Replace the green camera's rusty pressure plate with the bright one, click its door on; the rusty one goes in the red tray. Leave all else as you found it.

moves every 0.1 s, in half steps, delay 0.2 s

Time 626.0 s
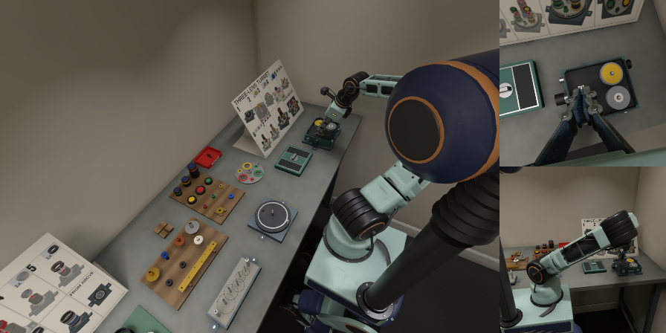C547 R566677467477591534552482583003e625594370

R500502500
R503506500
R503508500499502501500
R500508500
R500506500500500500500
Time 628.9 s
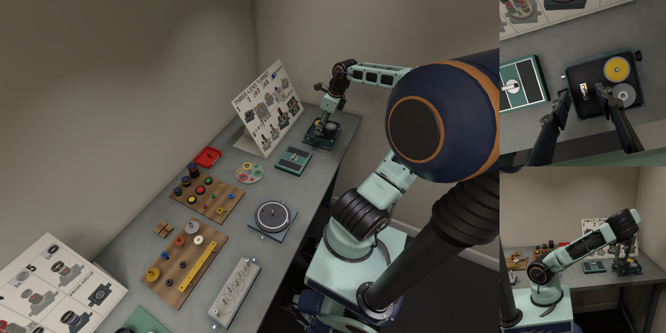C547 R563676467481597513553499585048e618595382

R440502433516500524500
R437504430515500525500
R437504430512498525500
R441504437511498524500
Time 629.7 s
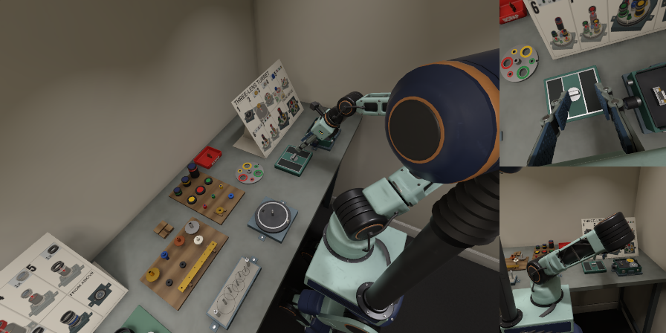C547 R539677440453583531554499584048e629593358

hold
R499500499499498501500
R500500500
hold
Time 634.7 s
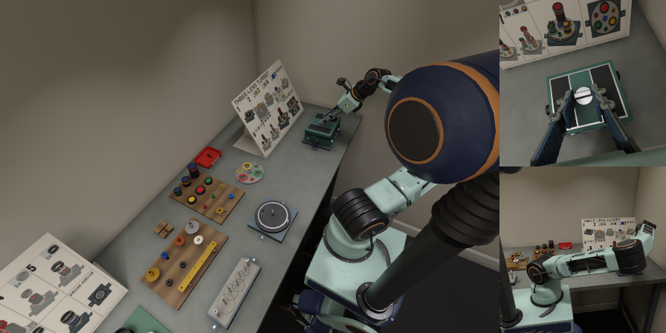C547 R571674476454583532553497585031e635612372

R500508500
R504506501
R509502503
R510502501500500503500
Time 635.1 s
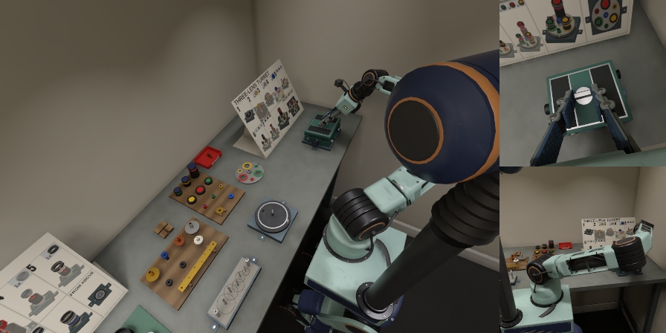C547 R571675476456584532553496585031e635612373

R507506501500500506500
R506510500499500507500
R504512501499500507500
R503512500
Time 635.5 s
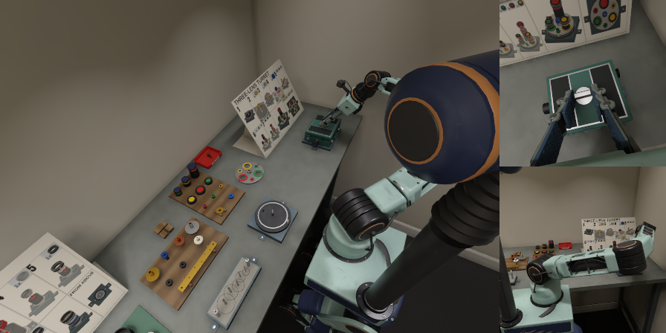C547 R572677477452582531553499585031e637616372

R500514500500500500500
R499520499
R499524499
R499528499
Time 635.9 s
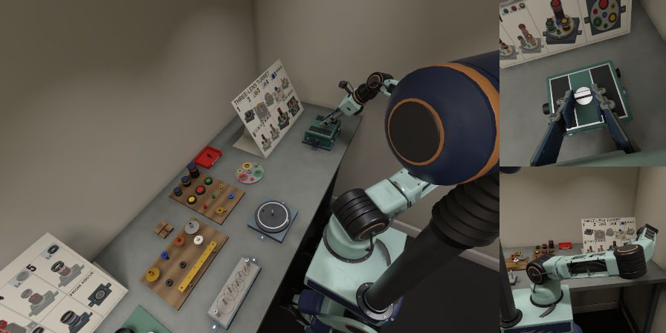C547 R573677477450580532553500585031e638618372

R499532501
R499534501497500497500
hold
R499532501
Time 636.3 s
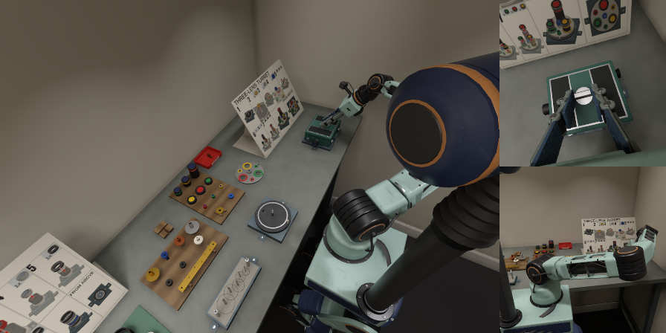C547 R573678477449580533553499585032e638619372

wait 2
R499518501
R499508501
R499502501
R499498501
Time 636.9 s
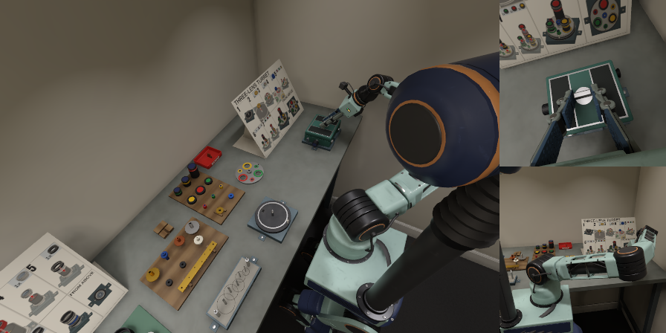C547 R573678477449580532553500585031e638618372

R500496500
hold
hold
R500498500500500500539
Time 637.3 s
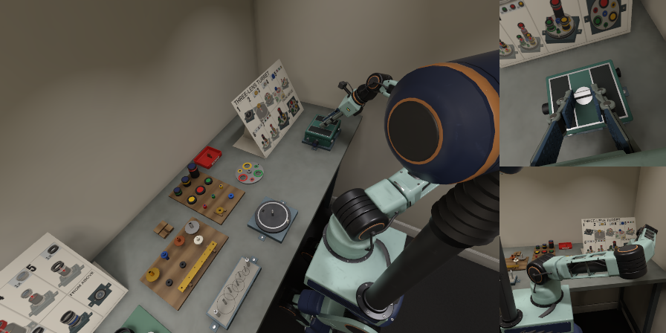C547 R572678477450581531553500585031e638617372

R500500500
R500502500
R500502500
R501486499
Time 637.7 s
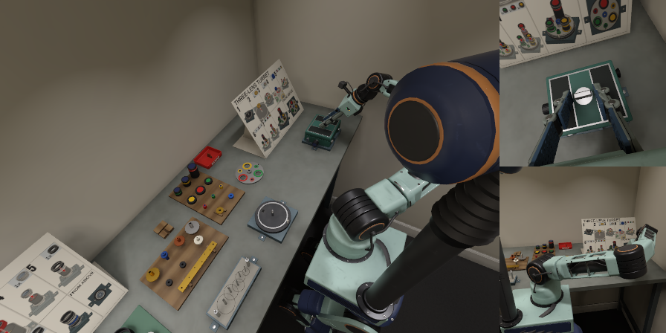C547 R572677477450581531553500585054e638617372

R504464496
R512442493
R522428488
R532420481
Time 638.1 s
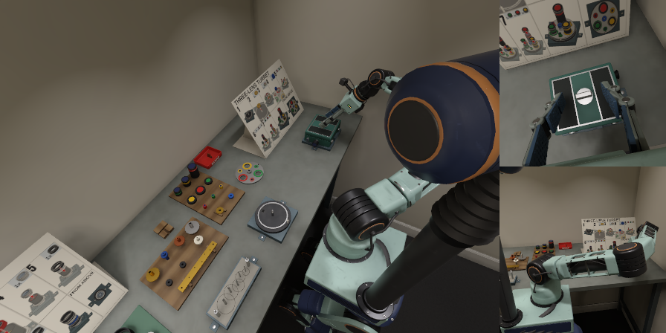C547 R574670476450581531553500585070e637614371

R537420478
R535432478
R528446482
R517470491
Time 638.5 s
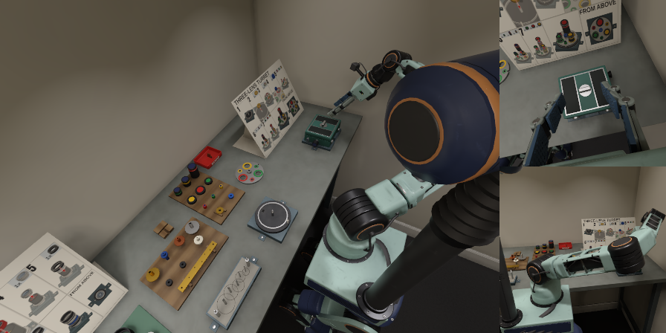C547 R581654471450581532553500585070e637609365

hold
hold
hold
hold
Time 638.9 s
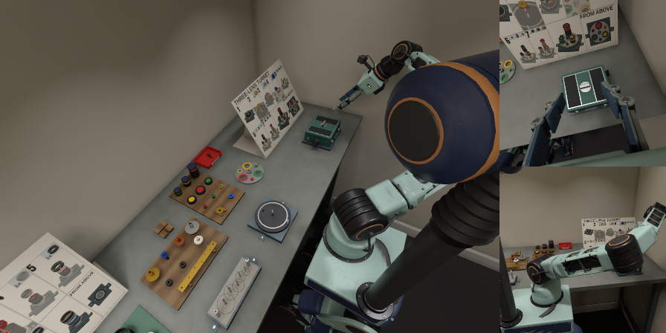C547 R583650470450581531553500585070e637608363

hold
hold
hold
hold
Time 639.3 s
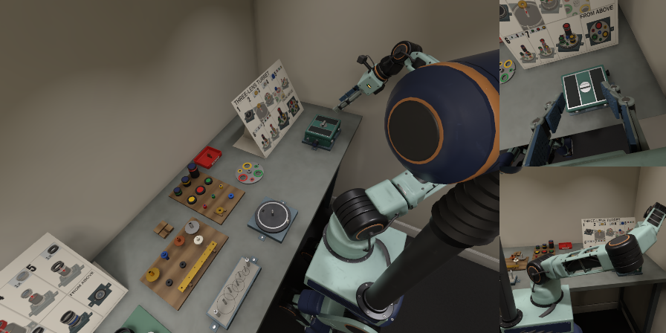C547 R583650470450581531553500585070e637608363

hold
hold
hold
hold
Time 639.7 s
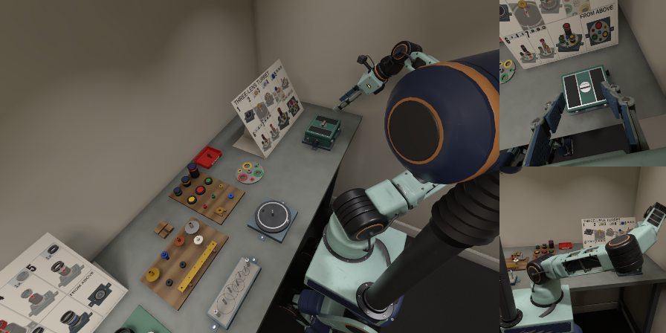C547 R583650470450581531553500585070e637608363

done
